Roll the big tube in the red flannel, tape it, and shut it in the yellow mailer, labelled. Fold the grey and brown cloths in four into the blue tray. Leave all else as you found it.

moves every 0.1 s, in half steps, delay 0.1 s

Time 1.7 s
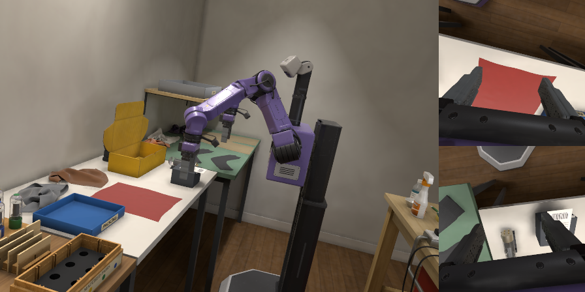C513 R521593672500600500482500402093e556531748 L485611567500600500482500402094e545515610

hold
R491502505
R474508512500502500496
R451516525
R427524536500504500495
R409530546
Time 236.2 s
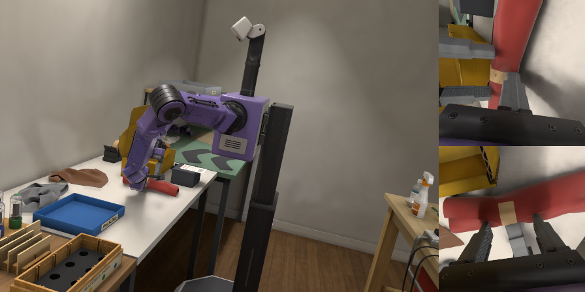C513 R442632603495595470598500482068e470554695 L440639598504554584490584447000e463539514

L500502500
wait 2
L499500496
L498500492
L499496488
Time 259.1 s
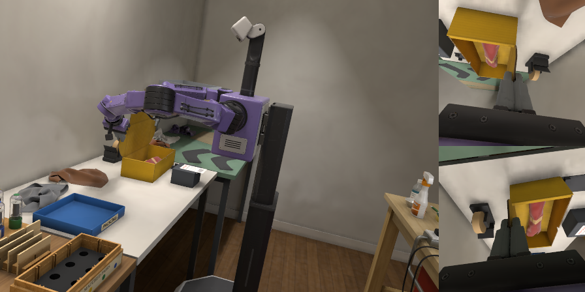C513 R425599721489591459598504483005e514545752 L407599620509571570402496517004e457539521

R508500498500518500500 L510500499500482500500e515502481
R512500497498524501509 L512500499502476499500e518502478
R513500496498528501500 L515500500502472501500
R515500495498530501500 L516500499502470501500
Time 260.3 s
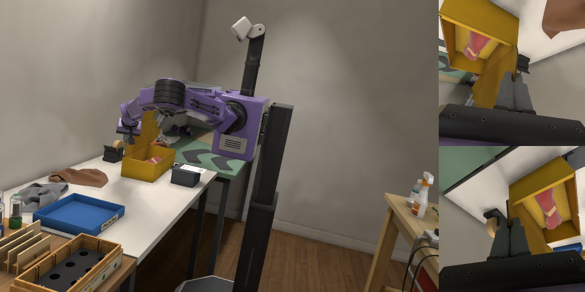C513 R430599719473590466583504444006e527545756 L413599620480569569403496476005e465532514

R511500488498532499500e520504504 L517500508502468499500e504420541
R511500488498532499500 L519502507500468500500e500448529
R509500487498534501500 L517502509500468500500e496494507
R511500486498534501500 L515500510502468499500
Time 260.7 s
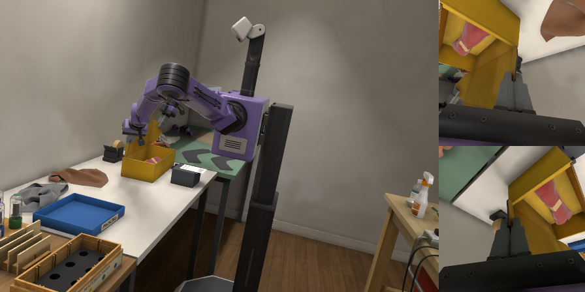C513 R432599718467590470572503431006e530546757 L415599621468569565409496460005e465521519

R508500485498534501500 L513500509502466499500
R508500485498532501500 L511500509502466501500
R508500485498532501500 L511500509502466501500
R509500487498532501500 L510500512502466501500
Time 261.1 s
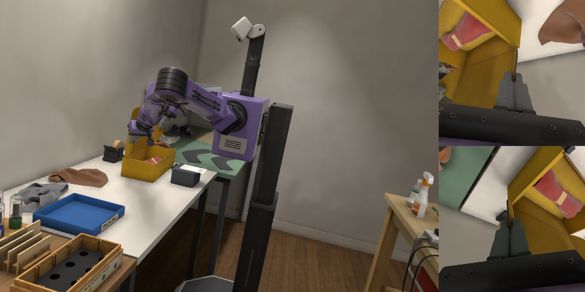C513 R433599716462589476559503419006e533546757 L418600622458569559417497444005e464526517

R508500485498532501500 L510498512502466499500
R506500486498532501500 L510498514502468499500
R506500486498532501500 L510500514502468499500
R506500486500532500500 L510500514502468501500
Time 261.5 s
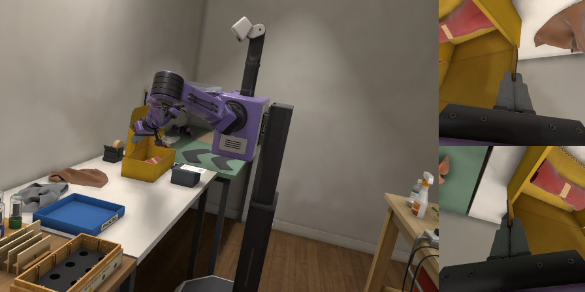C513 R434599714458589482544502410006e534546757 L420600624448568551428498430005e461528520

R506500486499532498500 L510500514502468501500
R504500486498534501500 L508500514501466502500
R502500485498534501500 L508500514500466500500
R502500485498534501500 L509500516500466500500
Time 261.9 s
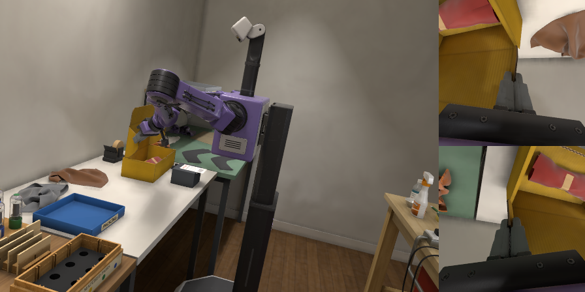C513 R435599712456589489528502404006e534545757 L421600625440568542441498419005e457528526

R502500485498532501500 L509500516502468499500
R502500485498532501500 L507500517502468499500
R502500485498532501500 L506500515502468499500
R500500485498532501500 L505500517500468500500
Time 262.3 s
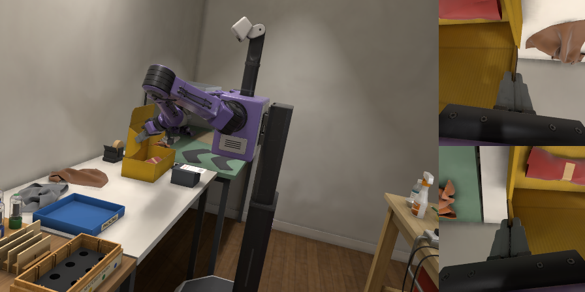C513 R435599709454589496510501401006e531544757 L422600628433568532456499410005e452525535

R500500485498532501500 L505500517500468500500
R500500485500530500500e471496494 L505500517500470500500
R500500487500526500500 L505500515500472500500
R499500488500522500500 L503500512500478500500
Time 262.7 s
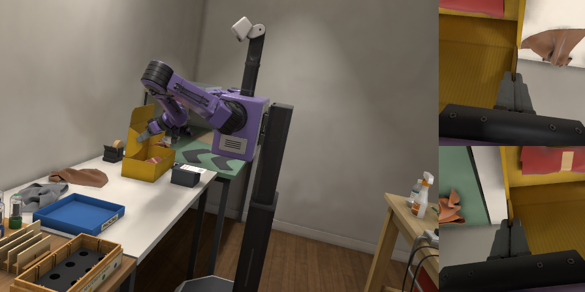C513 R436599707454589503493500400006e528543756 L423600630429568520472500404005e449523546

R500500492498518501500 L503500510500482500500
R498500494498514501500 L500500508500488500500
R499500496 L500500506500492500500
R499500498500504500500
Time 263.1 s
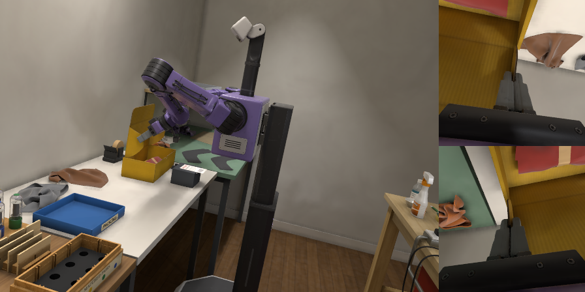C513 R435599706454589508483500402006e525542755 L424600631427568513483500401005e448521553

hold
L500500500
hold
hold
R499500498500504500500 L501500502500496500500
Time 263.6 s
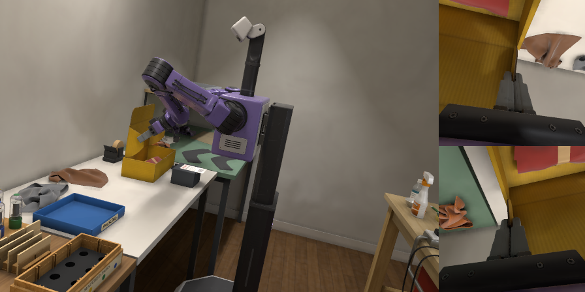C513 R435599706455589509481500402006e524542755 L424600632427568511485500401005e448521555

R499500496500508500500 L501500504500492500500
R498500492500514500500 L500500508500486500500e496500530
R497500490498520501500 L501500512502480499500e497498540
R497500488498526501500 L502500514502474499500e498496551
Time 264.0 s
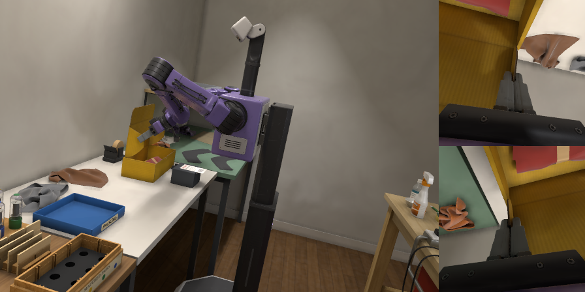C513 R435599705455589511477500403006e523541755 L424600632427568508489500401005e448520557

R496500487498530501500 L501500516502470499500e501492560
R496500487498532501500 L501498516500470500500e504490563
R494500485498532501500 L499498519501468502500e505490565
R494500485498532501500 L499498517502468501500
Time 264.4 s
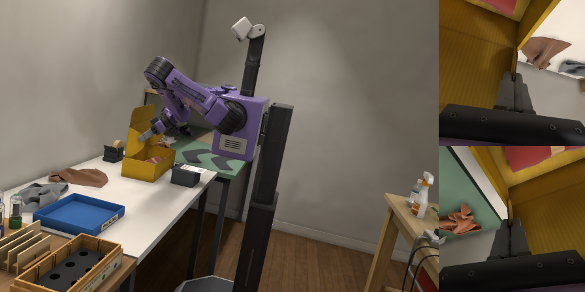C513 R435599703457589516462499408006e518540753 L424600634427568497505500400005e447520565

R494500485500532500500 L499498517502468501500
R495500489500528500500 L498498515502472499500
R495500491500524500500 L500498513502476499500
R496500493498516501500
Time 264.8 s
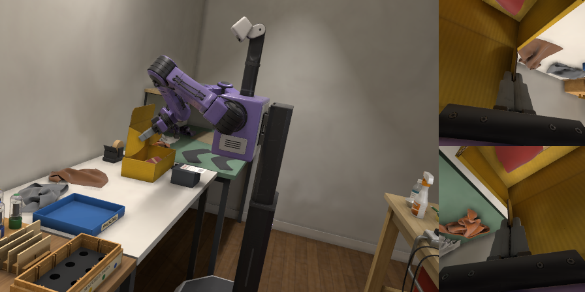C513 R433599701460589524446498416006e511536749 L423600637428568484522502403005e449518576

R499500496500508500510
R500500500500500500508 L500500500500500500500
R502500501500492500512 L501500498498508501500
R504500507500484500500 L502500493498516501500
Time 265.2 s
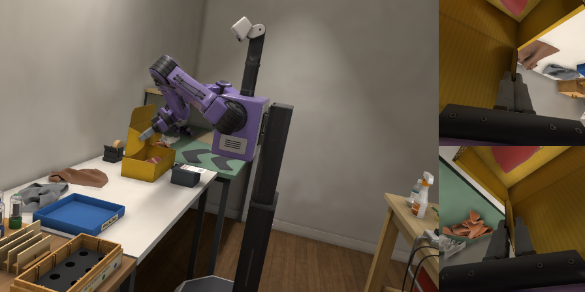C513 R433599701461589525443498418014e510536748 L423600638429568483525502403004e449518577

R505500509500476500516 L503500489498524501500
R506500513502468499500 L502500485500530500500e489510443
R506500515502464499510 L502500485500532500500e488514437
R506500515502462499500 L501500483498534501500e488516433
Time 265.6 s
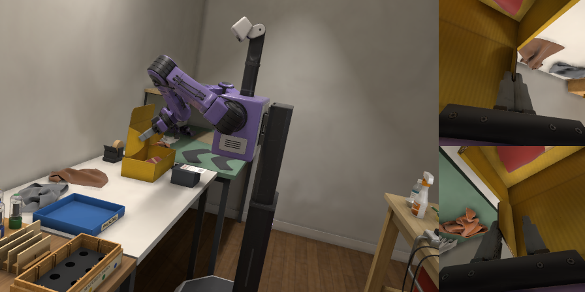C513 R434599702458589520454498411045e514537751 L424600636427568491514501401004e449518573

R507500517502462499506 L500500485498532501500
R506500515502464499500 L500502485498530501500
R504500513500470500500 L500500487500528500500
R503500510500476500500 L499500488500524500500
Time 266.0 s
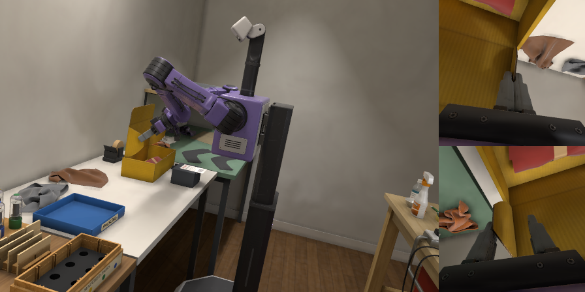C513 R435599704456589512473500404052e520540754 L424600634426567503497500400004e447520563

R500500508500482500500 L499500490500518500500
L498500494500512500500
R501500504500494500503 L499500498
hold
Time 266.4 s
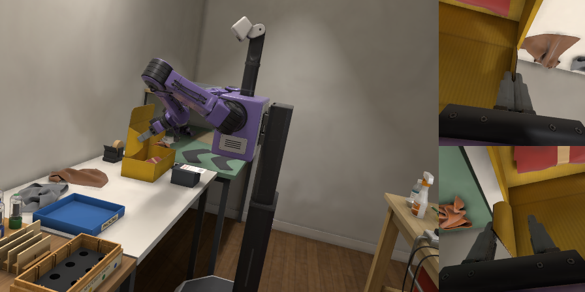C513 R435599706455589508482500402052e524541755 L424600632427568510487500401004e447521556

hold
hold
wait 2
R499500498500504500494 L501500502499498498500
R499500498500508500500 L501500504499496496500
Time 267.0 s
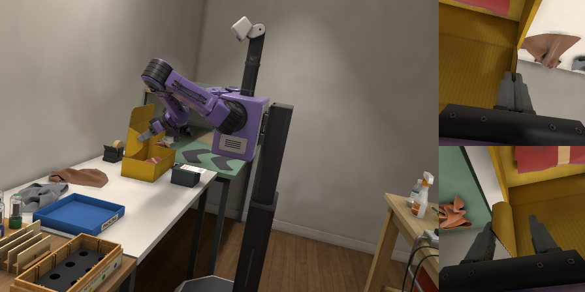C513 R435599706455589508483499402055e525541755 L424600632427568510486500401004e447521555

R499500496500512500494 L502500506498492494500
R499502496500512500494e486502496 L502500506500490494500
R499500496500510500500 L500500506500492494500
R499500496500508500494 L499500504500496494500
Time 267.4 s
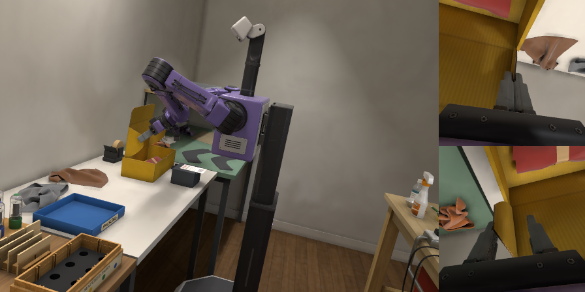C513 R435599705455589510477500403043e523541755 L424600633429570507490500400004e447521557

R499502496500506500494
hold
L500500500
R500502500500500500494 L500500500500500500497
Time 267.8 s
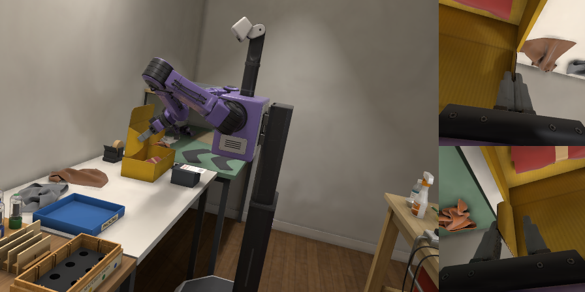C513 R435599705455589512474500403037e522541754 L424600633430571506491500400004e447521557

hold
R498500501498500501494
hold
R498500501498500501494
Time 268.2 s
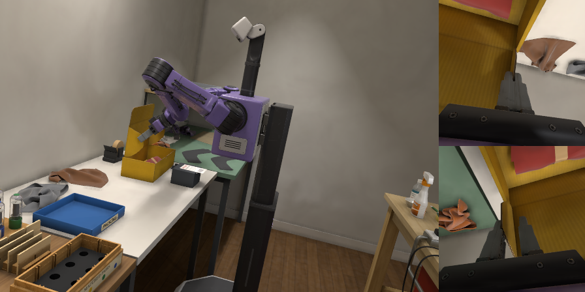C513 R435599705455589512474500403025e522541754 L424600633430571506491500400002e447521557

R500500500500500500500
R500502500500500500494 L500500500500500500504
hold
R500502500500500500495
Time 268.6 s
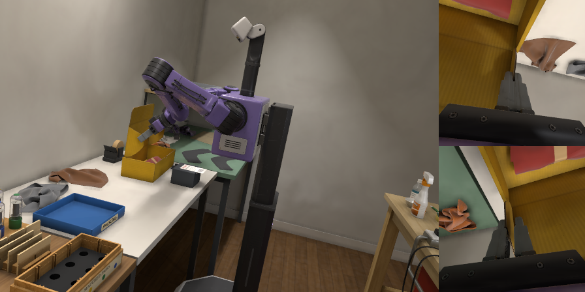C513 R435599705455589511474499403013e522541754 L424600633430571506491500400002e447521557

hold
R500500500500500500497
hold
R499500498500500500497
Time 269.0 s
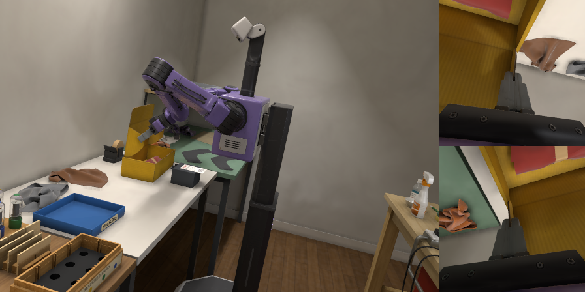C513 R435599705455589512474499404002e522541754 L424600633430571506492500400002e447521557

hold
hold
R499502498501498502504 L501500502501500502500
R499504498500498506500 L501502502502500506500
R499504498500498508500 L501504502502500508500
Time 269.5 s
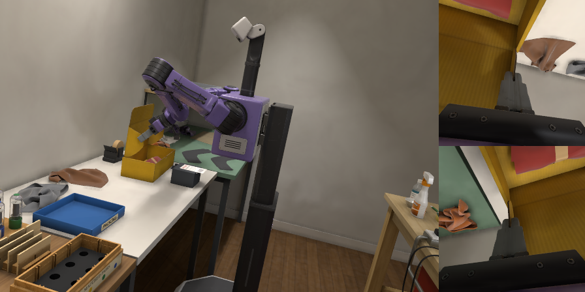C513 R435599705455588512473500404002e522541754 L424600633430571506492500400002e447521558

R499506498501498510500 L501504502501502510500
R499506498501498512500 L501506502501502512500e495508510
R499508498502500514500 L501506502501502512500
R499508498502500514500 L501508502502502514500
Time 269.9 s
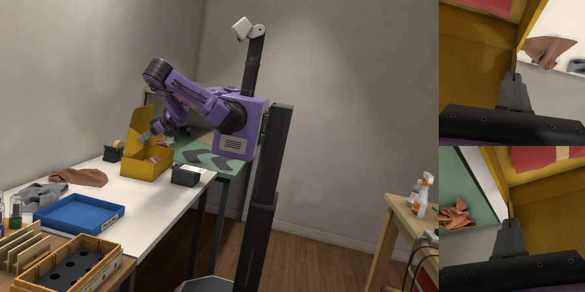C513 R435600705451586512474499403002e523542755 L424601633426567506492501400002e447521559

R500508500502500514500 L499508502502502514500
R498510501503500516500 L499510502503502516500
R498510501503498518500 L499510504503502516500
R498512501503500518500 L499512504503502518500
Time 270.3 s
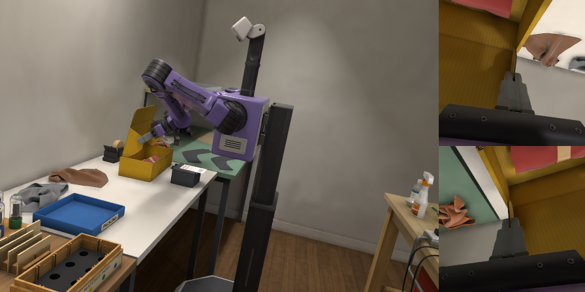C513 R435601705445582514473498404002e525543755 L424602633422562507492501400002e446522561

R498512501503500518500 L499512504503502518500
R499512502503500518500 L497512505503502518500
R499512502503500518500 L495512506504504520500
R499514502504500520500 L495514506504504520500e492524523
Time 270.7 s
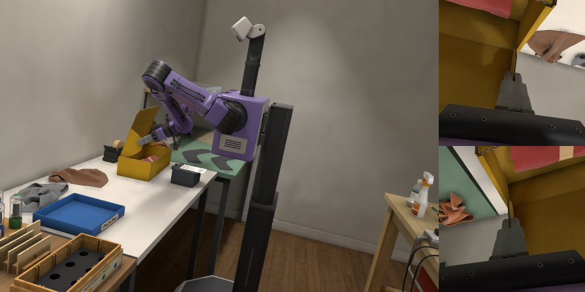C513 R435603705437576515474497404002e527545756 L423604633416554508492502400002e446523566

R499514502504500520500 L495514506504504520500e488538516
R499514502504500520500 L496516507504504520500e478570496
R499514502503500518500 L496514507504504520500e475598478
R499514502503502518500 L493516506504502520500e474610470
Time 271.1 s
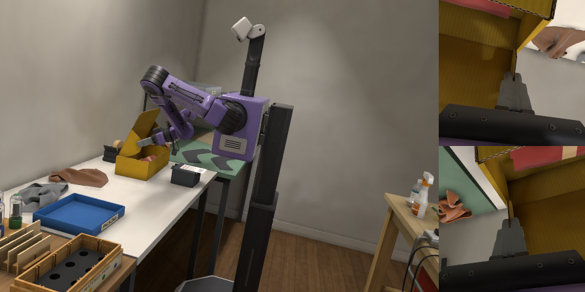C513 R435605706429569517473496404002e529548757 L423606634411545510490503401002e444528568

R498514501503500518500 L493516506504502520500e481604472
R499514502505502517500 L493516506504504520500e489592476
R499514502505500517500 L493516506504504520500e493582483
R499514502505502517500e498510501 L493516506504504520500e499572488
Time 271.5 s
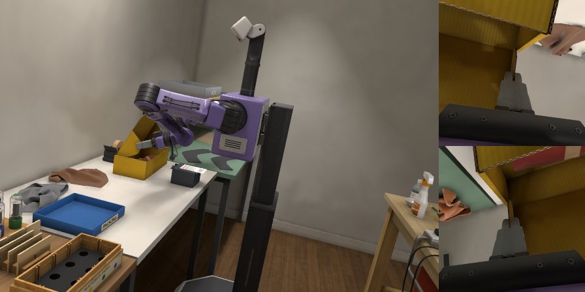C513 R435607707423561519473495404002e530550757 L422608635407536511489504401002e441543564

R497514503505500515500e502516499 L493516506504504520500e499560490
R497514503505502515500 L493516506503504518500e503556495
R497512503505500515500 L493514506503504518500e504550499
R499510502504502513500 L494514508503504516500e504544499
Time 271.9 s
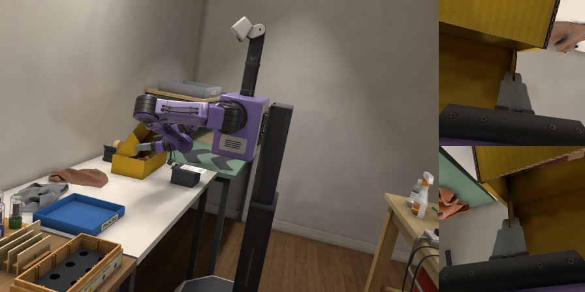C513 R434610707418553521472495404002e530552757 L421610636405527513488505401002e441554562

R499510502504500513500 L493512506503504516500e504538501
R499510502503500512500 L493512506502504514500e504532501
R496510499503500512500 L493512506502504514500e505530503
R496508495501500510500e469478495 L495510506503502512500e505528503
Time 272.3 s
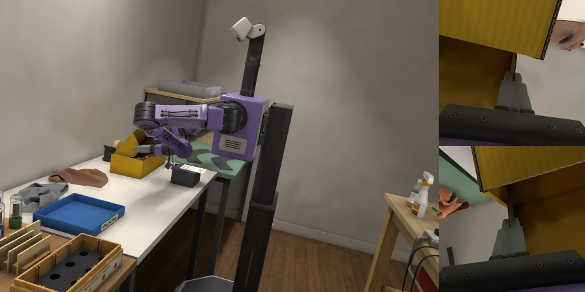C513 R434611708415547522472494404002e530555757 L419612637403520515486505401002e441560562

R498508499503500510500e452448491 L495510506503502512500e503522503
R498504501e455442490 Le502516501
Re473458493
R499498502 L499502504499504502500
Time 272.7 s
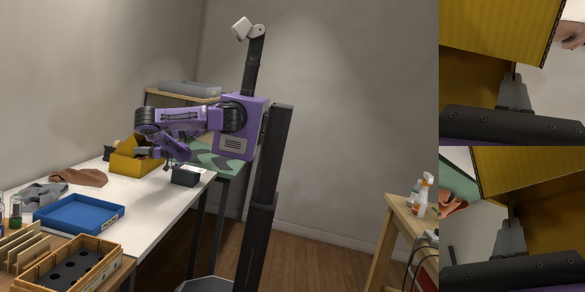C513 R434613708413543523471493404002e525550756 L419613637402515515486506401002e442564562

hold
hold
R498498501500500500500
hold
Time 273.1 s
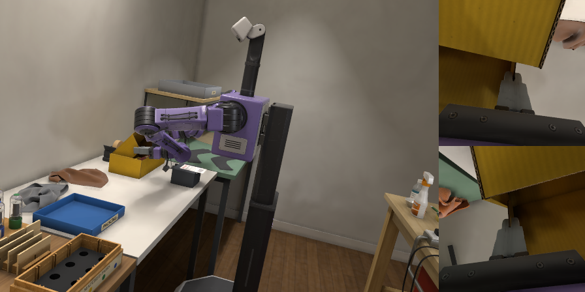C513 R434613709413543523471494404002e524548755 L418613637402514515486506401002e442564562

hold
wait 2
R496498499 L499500502 B499500500
R492498500 L495500504 B497500500
R486498502 L491500505 B495500500
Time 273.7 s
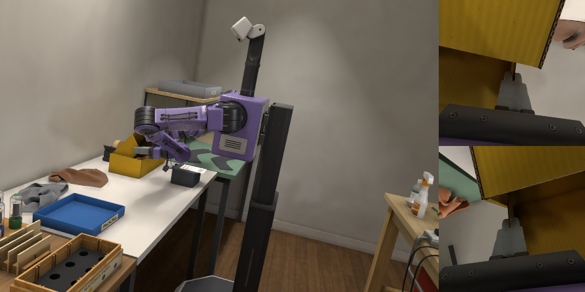C513 R434613708413542524471494404001e524548755 L418613637402514515485506401002e442564562

R482498503 L485500506 B492500500
R476498505 L481500506 B490500500
R473498506 L475500507 B488500500
R469498507 L471500509 B487500500
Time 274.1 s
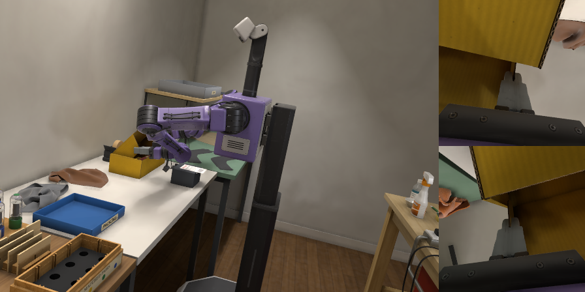C513 R434613708413543524471493404001e525547754 L419613637402514515485506401002e445563562

R464498506 L465502510 B485500500
R461498508 L464502511 B484500500
R459498508 L462500511 B483500500
R457498509 L462500511 B483500500
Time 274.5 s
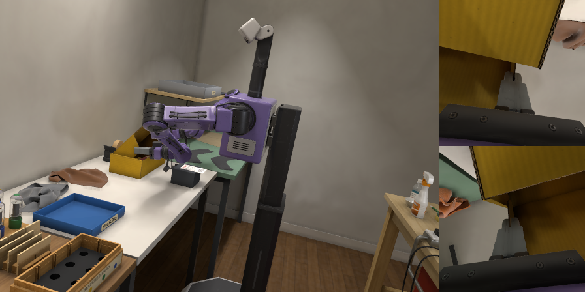C513 R435613708413542524471494404001e528546752 L419613637402514515485506401002e450560562

R455498509 L460500512 B483500500
R455498509 L458502512 B483500500
R457498509 L460502512 B483500500
R459498508 L462500511 B484500500
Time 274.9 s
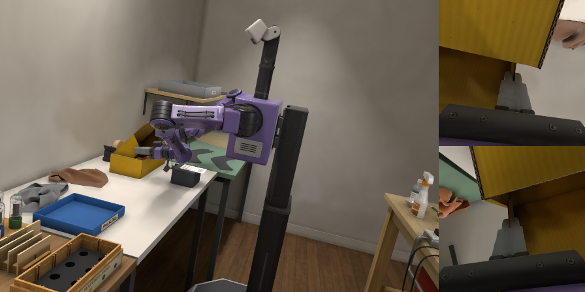C513 R435613708413543524471494404001e530545749 L419613637402514515485506401002e456557562

R461498508 L464500511 B485500500
R462498507 L465500510 B487500500
R466498506 L469500509 B488500500
R472498504 L475502507 B490500500
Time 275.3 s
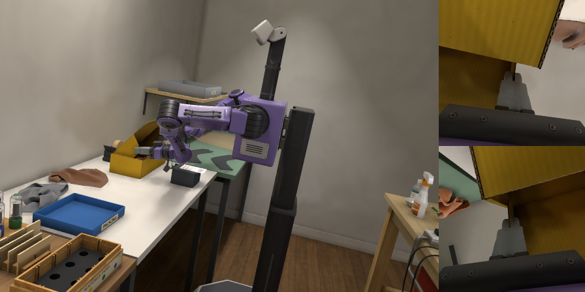C513 R435613708413543523471494404001e533544746 L419613637402514515485506401002e462555563

R476498503 L479502506 B492500500
R482498501 L485502505 B495500500
hold
R492498500
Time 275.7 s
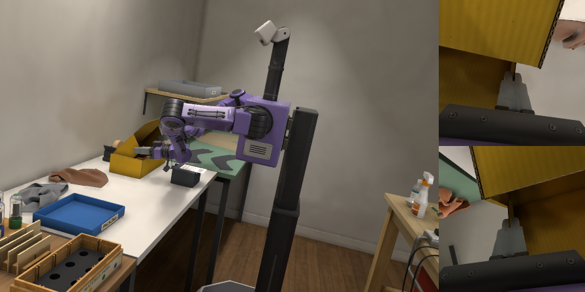C513 R434613709413543524471494405001e534544744 L419613637402514515485506401002e465554563

hold
hold
hold
R500500500500500500500 L500500500500500500500
R500500500500500500522
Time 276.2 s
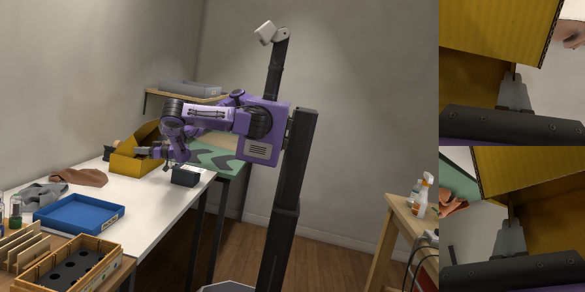C513 R434613709413543523471494404001e534544744 L418613637402514515485505401002e465554563

hold
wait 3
R502498499
R506496498
R515492495
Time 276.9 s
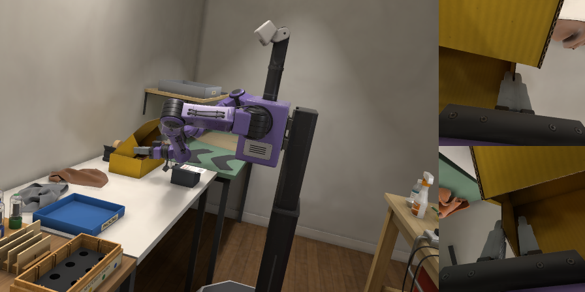C513 R434613709413543523471494404024e534544744 L418613637402514515485505401002e465554563

R529486491
R544476487499500498500
R556464484500498494500
R554454484499496482500
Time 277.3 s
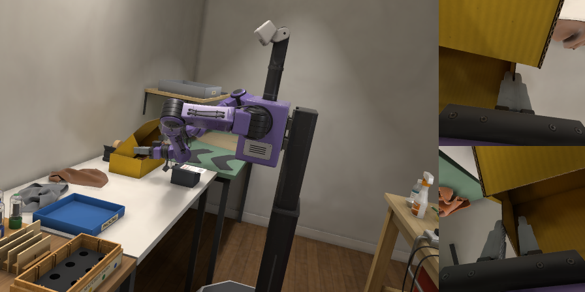C513 R437611708413543523471494404024e536544745 L418613637402514515485506401002e465554563

R545444484498494471503
R535438485497492463500
R531436485496490459500
R528436483496488457500
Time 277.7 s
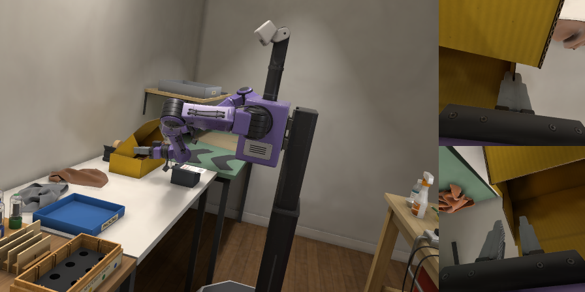C513 R445602705419555520473497404027e545536747 L418613637402514516485505401002e465554563

R525434480494490458503
R516432470492492459500
R505428459492496459503
R496426451492498459500
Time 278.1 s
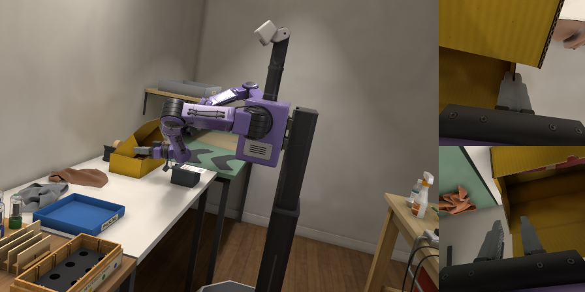C513 R449594703430570515478499403030e548530747 L418613637402514516485505401002e465554563

R492424444492500461500
R491424442492500461500
R491426442491500463504e451442446
R483436442491500463500
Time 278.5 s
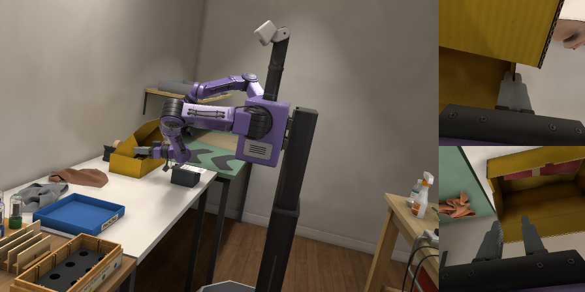C513 R448583695446583512478500402033e542518740 L418613637402514516485505401002e465554563

R474450441491500461503
R460468437491498461500
R449482434491498461503
R442490432491500463500e402498414
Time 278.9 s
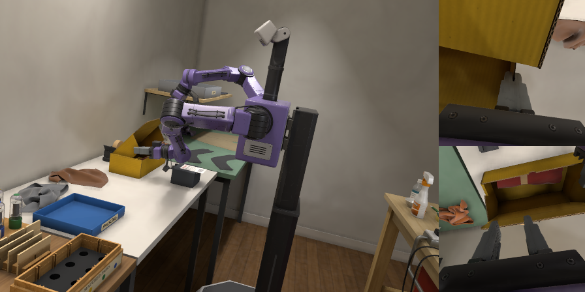C513 R445574687464593508478500403040e533511730 L419613637402514516485505401002e465554563

R439498435492500465500e403512412
R441514442491500469500
R447534455493500475500
R456544471495500483500
